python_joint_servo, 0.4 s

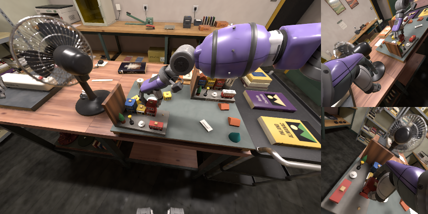R joints 122 29 -110 104 103 -37 -8, 456 38 129, 0 0 -100, 24 97 0, 34, tips 15 21 124, 23 71 125, 6 70 125, -10 43 56. L joints 117 106 -70 112 112 -81 -20, 331 431 283, 0 0 -100, -87 49 0, 29, tips 15 -24 124, 24 -68 125, 6 -70 125, -10 -40 66. Torso joints 478. Base. Head 0 49. Camera 141 0 465, 66 0 -75, 0 -100 0
right.servo_j([2.136, 0.512, -1.918, 1.807, 1.790, -0.652, -0.136])
right.gripper.move(0.034)
right.move_thumb(0.015, 0.021, 0.124)
right.move_index(0.023, 0.071, 0.125)
right.move_middle(0.006, 0.070, 0.125)
right.move_ring(-0.010, 0.043, 0.056)
left.servo_j([2.045, 1.852, -1.222, 1.957, 1.948, -1.407, -0.343])
left.gripper.move(0.029)
left.move_thumb(0.015, -0.024, 0.124)
left.move_index(0.024, -0.068, 0.125)
left.move_middle(0.006, -0.070, 0.125)
left.move_ring(-0.010, -0.040, 0.066)
torso.move(0.478)
base.move(0.000, 0.000, 0.000)
head.move(-0.002, 0.849)

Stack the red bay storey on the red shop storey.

right.servo_j([2.115, 0.503, -1.904, 1.789, 1.812, -0.661, -0.196])
right.gripper.move(0.019)
right.move_thumb(0.018, 0.052, 0.115)
right.move_index(0.022, 0.055, 0.121)
right.move_middle(0.006, 0.055, 0.120)
right.move_ring(-0.010, 0.042, 0.056)
left.move_index(0.024, -0.069, 0.125)
